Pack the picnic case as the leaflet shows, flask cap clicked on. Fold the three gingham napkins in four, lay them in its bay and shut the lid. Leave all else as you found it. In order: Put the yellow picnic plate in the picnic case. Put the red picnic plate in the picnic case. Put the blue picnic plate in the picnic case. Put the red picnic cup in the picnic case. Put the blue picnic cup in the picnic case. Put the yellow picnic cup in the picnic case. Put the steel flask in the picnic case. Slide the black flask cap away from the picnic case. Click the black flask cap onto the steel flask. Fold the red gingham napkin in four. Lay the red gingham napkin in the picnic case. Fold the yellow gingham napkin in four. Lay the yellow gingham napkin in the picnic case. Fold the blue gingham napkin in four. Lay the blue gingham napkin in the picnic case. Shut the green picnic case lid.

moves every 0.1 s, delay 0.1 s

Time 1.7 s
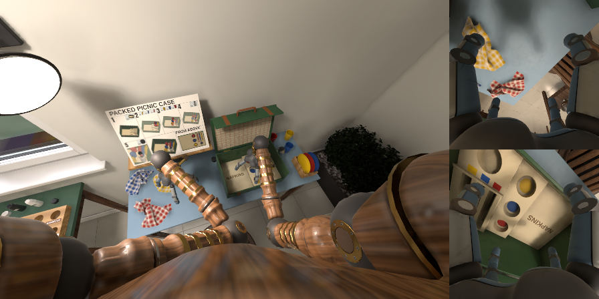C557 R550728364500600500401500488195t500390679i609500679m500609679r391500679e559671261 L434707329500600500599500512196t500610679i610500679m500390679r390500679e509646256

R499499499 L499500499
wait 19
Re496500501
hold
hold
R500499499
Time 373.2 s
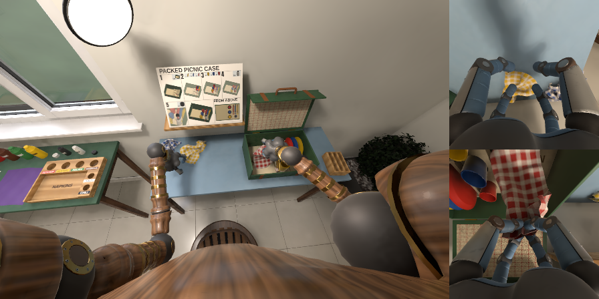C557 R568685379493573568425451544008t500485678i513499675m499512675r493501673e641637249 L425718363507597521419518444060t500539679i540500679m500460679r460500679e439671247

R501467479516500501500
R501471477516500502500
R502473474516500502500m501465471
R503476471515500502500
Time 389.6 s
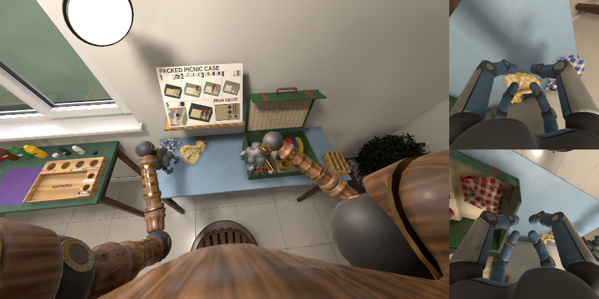C557 R538691355482597518406477525036t500472679i527500679m500527679r472500679e631642278 L414713363508597522404513474044t500532679i532500679m500469679r468500679e435670250

R461511507502489497500e449532506 L489496499501509502500
R461512508502490497500e443532501 L489495499501509502500
R463512508502491497500e440530496 L490495499501508501500
R474509506502494497500e450524491 L493497499501506501500
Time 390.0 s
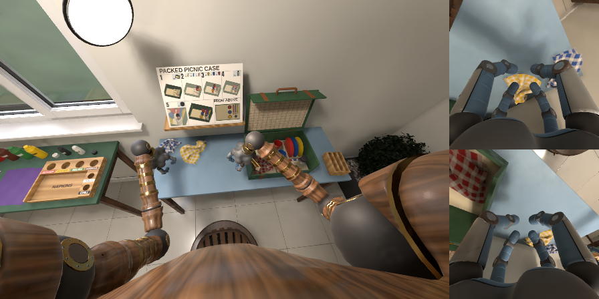C557 R523695358482597517402480510036t500472679i527500679m500527679r472500679e609656281 L410712363508597522402511486044t500532679i532500679m500469679r468500679e434670251

R485505503502496498500e462517487 L496499499500503501500
R491502502e468513486 L498498499500502501500
R493502502501498500500e466512485 L499498499500502500500
R492503501501498499500e464512484 L498499499500502500500
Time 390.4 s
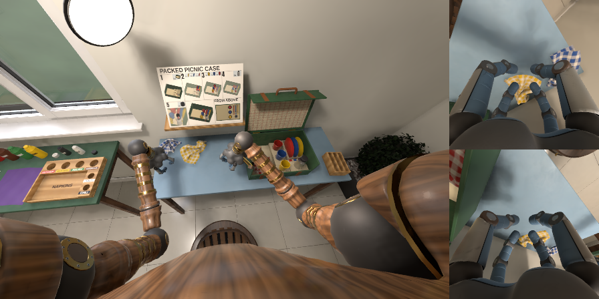C557 R513698360484597517401483500036t500472679i527500679m500527679r472500679e591664276 L407711363508597522401510494044t500532679i532500679m500469679r468500679e433670252

R491503502501498499500e457512482 L497499499500502501500
R490502503502498499500e445511477 L498499499501502501500
R491503501501498499500e437509473 L498498499501502500500t500498500m500501500r501500500
R492505497500498498500e441504476 L498498499500502500500i499500500
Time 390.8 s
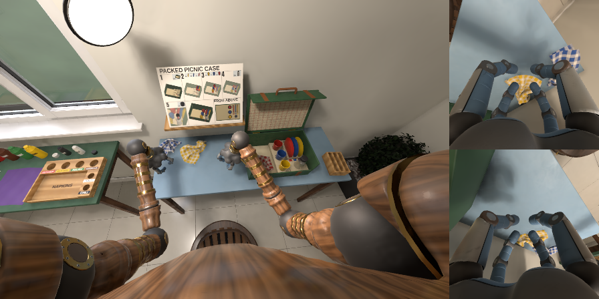C557 R509700362483597517401484497036t500472679i527500679m500527679r472500679e571670267 L406711363508597521400509497044t500532679i532500679m500469679r468500679e432670252

R492505498500498498500e450500482 L498499499500502501500t500491496i488500495m500512495r512500495
R492503502501498498500e461498490 L498499500500502501500t500497500i497500500m500503500r503500500
R491501503502498499500e470498495 L499498500500502500500t500496498i495500498m500505498r505500498
R491502502501498499500e477497497 L499498499500502500500t500503502i505500503m500496503r495500503
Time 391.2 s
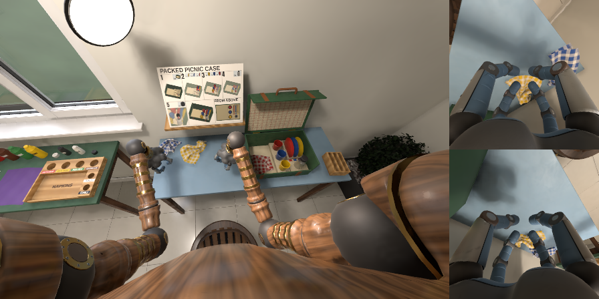C557 R505702362484597516401485493036t500472679i527500679m500527679r472500679e550670260 L405711363508597522400508500033t500526677i527500676m500474677r474500677e432670253

R491503501501498499500e481497498 L498499499501502501500t500499500i499500500m500501500r501500500
R491503501501497499500e484497499 L498499499501503501500t500493497i489500495m500511495r511500495
R491503501501497499500 L499498499t500501500i501500500m500499500r499500500
R482507504501495498500 L496497500500504501500i503500502m500496502r497500502
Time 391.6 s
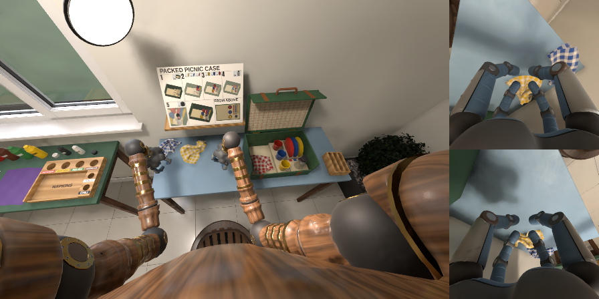C557 R500703364485598516401487489036t500472679i527500679m500527679r472500679e541669259 L404710363508597522400508504033t500526678i527500678m500474678r473500678e432670253

R469511507501492497500 L493497500500508502500t500505503
R462513510501491497500 L491498500501509502500
R462514510502491497500e464488506 L491498499501509502500
R464516510502491497500e468488507 L492498499501509502500
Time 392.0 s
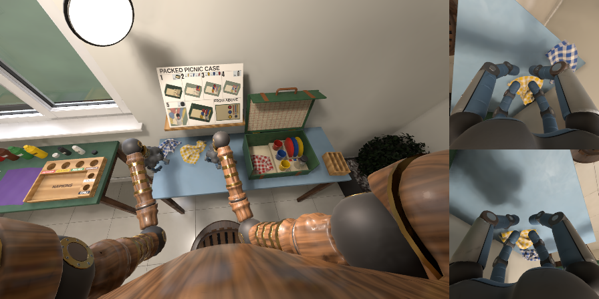C557 R488708367487598515403491478036t500472679i527500679m500527679r472500679e528666261 L401709364508597522401505514035t500528679i527500678m500473679r473500678e430669254

R464517510502492497500e471488509 L492497499501508502500
R465517510501493498500e473488511 L492497499501508502500
R465518510501493498500e474487513 L492497500501509502500
R466519511502493498500e475486514 L492497500501509502500
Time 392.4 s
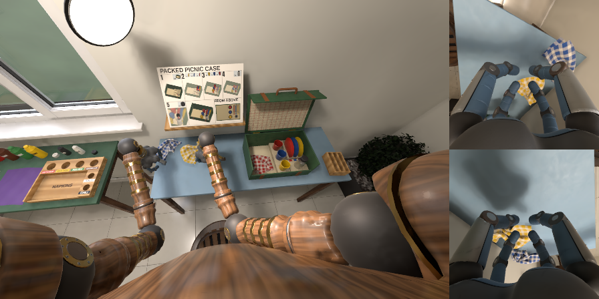C557 R474715372490598515406495467036t500472679i527500679m500527679r472500679e515661265 L398709364509597522403503526035t500528679i527500678m500473679r473500679e429669255

R466518511502493498500 L492497500500509502500
R468516510501493498500 L493498500500508502500
R472515508501494498500 L494498500501507502500
R477512506501496499500 L495498499501506502500
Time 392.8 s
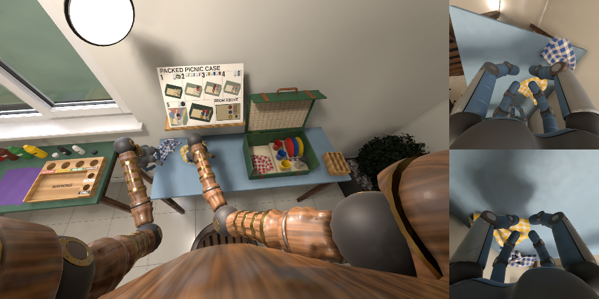C557 R458723377492599515410499456036t500472679i527500679m500527679r472500679e505654272 L394708364509597521408500539035t500528679i527500678m500473679r473500679e426669257

R482510505501497500500 L496498499501505501500
R486507504501497500500 L498498499500503501500
R491505502501498500500 L499498499500502501500
R495502500
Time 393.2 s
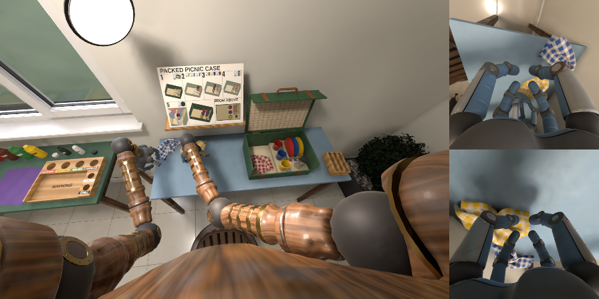C557 R449728380493599514413501450036t500472679i527500679m500527679r472500679e500649277 L391708364509597522412498547035t500528679i527500678m500473679r473500679e426668257

hold
hold
hold
hold
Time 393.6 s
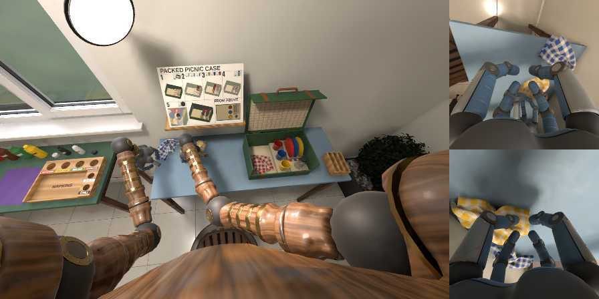C557 R446730381493599515414502449036t500472679i527500679m500527679r472500679e499649278 L391708364509597521412497548035t500528679i527500678m500473679r473500679e425668257

hold
hold
R502499500
hold
R502499499
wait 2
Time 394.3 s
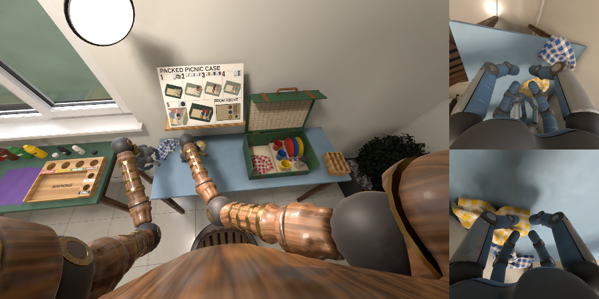C557 R447730381493599515414502449036t500472679i527500679m500527679r472500679e500649278 L391708364509597521412497548035t500528679i527500678m500473679r473500679e425668257

R501502501
R501505502499501499500
R500508503499502499500
R500510504499502500500
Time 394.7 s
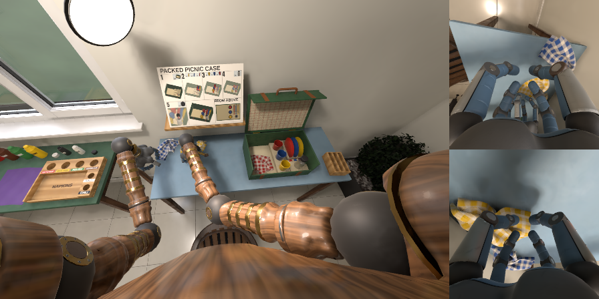C557 R447731382494599514413502450036t500472679i527500679m500527679r472500679e499648279 L391708364508597521412497548035t500528679i527500678m500473679r473500679e425668257

R501512504499503500500e493491513
R501512505499503499500
R499511504499503499500
R500511504499503500500 L500499499
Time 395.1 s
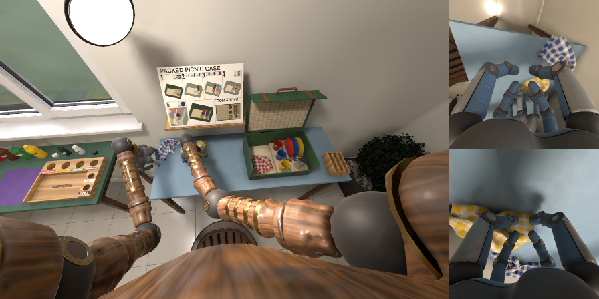C557 R446737384495599513412502453036t500472679i527500679m500527679r472500679e497645284 L391708364508597521412497548035t500528679i527500678m500473679r473500679e425668257

R500508503499502500500
R502505502
R501502500500501500500
hold
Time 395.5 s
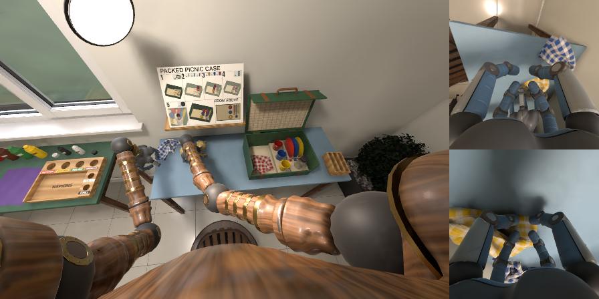C557 R446741386497599511410502456036t500472679i527500679m500527679r472500679e496643289 L391708364509597521412497548035t500528679i527500678m500473679r473500679e425668257

hold
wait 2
R501500499
R501501499
R501501500
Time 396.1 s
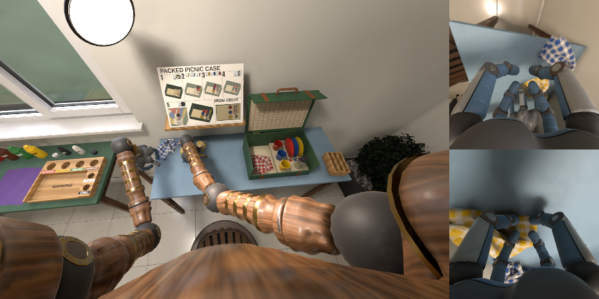C557 R446742386497599511410502457036t500472679i527500679m500527679r472500679e496643289 L391708364509597521412497548035t500528679i527500678m500473679r473500679e425668257

R501501500i501500500
R501502499
Rt500502500i499500501m500498500r502500500
Rt500504498i495500498m500493497r507500497
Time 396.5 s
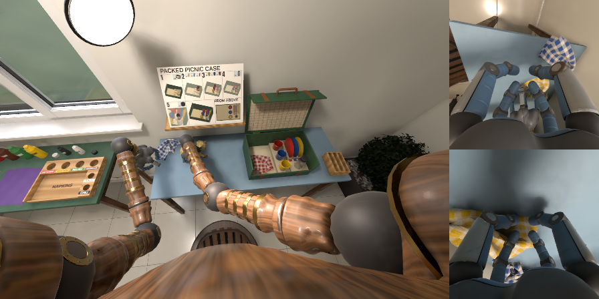C557 R446742386497599511410502457036t500472679i526500678m500527679r472500679e496642290 L391708364509597521412497548035t500528679i527500678m500473679r473500679e425668257

Rt500509496i488500495m500485493r515500493
Rt500512495i484500492m500482491r518500491
R501500499t500508496i489500494m500488494r511500494
R501500499t500502499i497500499m500497499r503500499
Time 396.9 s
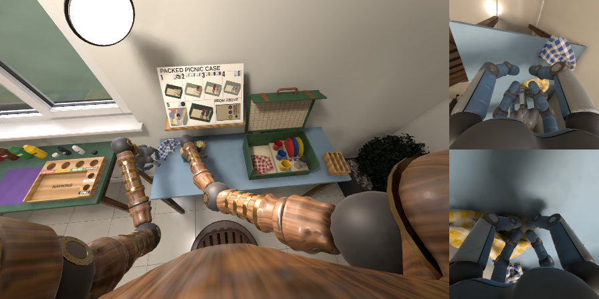C557 R446743386497599511410502457014t500481675i515500673m500514673r485500673e497642290 L391708364509597521412497548035t500528679i527500678m500473679r473500679e425668257

R501500499t500497502i502501502m501502502r497500503
R501500499t500496503i504501503m501504503r495501504
R501501499t500491505i513501506m501514506r487501506
R501502499i514501506m500516506
